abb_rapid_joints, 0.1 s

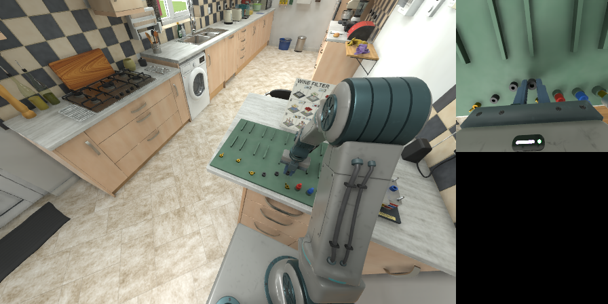R joints -25 27 -16 119 12 36 2, 481 87 47, 0 0 -100, -3 -100 0, 18. Torso joints 582. Base. Camera -6 183 670, 59 27 -76, 42 -91 0
MoveAbsJ [-25.1,27.0,-16.1,119.3,12.5,35.6,2.3], vmax, fine, tool0;
g_MoveTo 17.7;
Set_torso [582.0];
Set_base [0.0,0.0,0.0];

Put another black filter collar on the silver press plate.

MoveAbsJ [-22.3,24.4,-17.2,118.6,11.2,38.9,-0.4], vmax, fine, tool0;
g_MoveTo 7.0;
